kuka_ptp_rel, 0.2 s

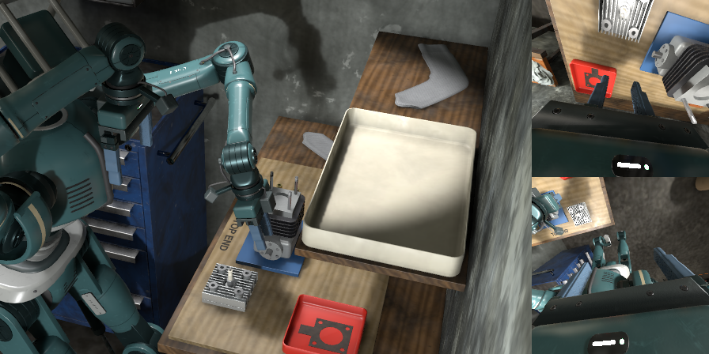R joints 164 32 -117 89 -31 110 -128, 311 -167 527, 0 0 -100, 0 -100 0, 110. L joints 110 28 -109 105 -92 72 78, 484 82 185, 29 -1 -96, -1 100 -1, 40. Torso joints 420. Base. Camera 799 -1071 1240, -21 77 -60, 96 29 3

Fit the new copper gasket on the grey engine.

L: PTP_REL {A1 3.82, A2 6.47, A3 1.15, A4 7.58, A5 1.69, A6 2.82, A7 0.69}
